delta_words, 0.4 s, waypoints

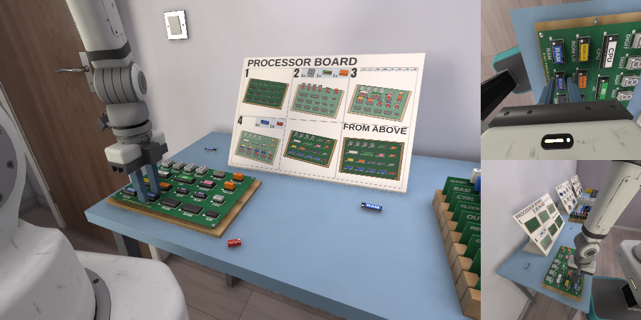R -211 290 464, 1 100 -1, 44 0 90, 25. Base. Camera 324, -3 44 90, 100 6 0

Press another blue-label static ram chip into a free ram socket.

R right 7 up 12 near 1 tipaway 0
